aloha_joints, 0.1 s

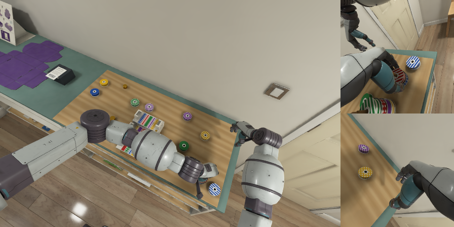R joints 69 46 -32 69 67 -67 -20, 865 -466 124, 0 0 -100, 91 40 0, 73, tips 21 11 153, 30 104 155, 5 105 155. L joints 88 -1 -89 91 39 -68 55, 581 -374 75, 0 0 -100, -73 68 0, 55, tips 22 -19 153, 29 -94 154, 6 -94 155. Torso joints 510. Base. Camera 280 -222 944, 55 16 -82, 42 -90 10
[1.532, -0.025, -1.560, 1.589, 0.686, -1.188, 0.953, 0.46, 0.022, -0.019, 0.153, 0.029, -0.094, 0.154, 0.006, -0.094, 0.155, 1.200, 0.808, -0.567, 1.212, 1.172, -1.171, -0.341, 0.61, 0.021, 0.011, 0.153, 0.030, 0.104, 0.155, 0.005, 0.105, 0.155, 0.510, 0.000, 0.000, 0.000]

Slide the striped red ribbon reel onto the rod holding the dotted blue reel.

[1.550, -0.025, -1.539, 1.605, 0.706, -1.213, 0.949, 0.47, 0.022, -0.018, 0.153, 0.030, -0.095, 0.154, 0.006, -0.095, 0.155, 1.200, 0.808, -0.567, 1.213, 1.172, -1.171, -0.341, 0.61, 0.021, 0.011, 0.153, 0.030, 0.104, 0.155, 0.005, 0.104, 0.155, 0.510, 0.000, 0.000, 0.000]
